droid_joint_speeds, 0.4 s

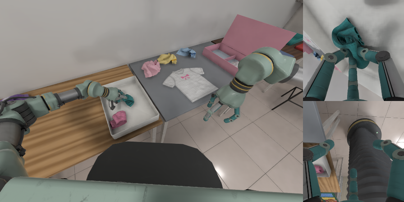R joints 90 62 -87 124 -114 106 26, 377 -258 1000, -10 14 -98, -99 -6 10, 89, tips 0 -53 147, 46 26 146, -46 26 147. L joints 61 50 -83 88 -109 41 154, 592 215 827, 42 -48 -77, -51 58 -64, 3, tips 0 15 146, 6 -4 146, -5 -5 146. Torso joints 398. Base. Head 3 52. Camera 101 4 1426, 62 3 -79, 5 -100 0

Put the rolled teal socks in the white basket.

[0.00, 0.00, 0.00, 0.00, 0.00, 0.00, 0.00, 0.37, 0.000, 0.000, 0.000, 0.000, 0.000, 0.000, 0.000, 0.000, 0.000, 0.36, -0.26, -0.31, -0.21, -0.15, 0.71, -0.08, 1.00, 0.000, 0.000, 0.000, 0.000, 0.000, 0.000, 0.000, 0.000, 0.000, 0.000, 0.000, 0.000, 0.000, 0.00, 0.00]
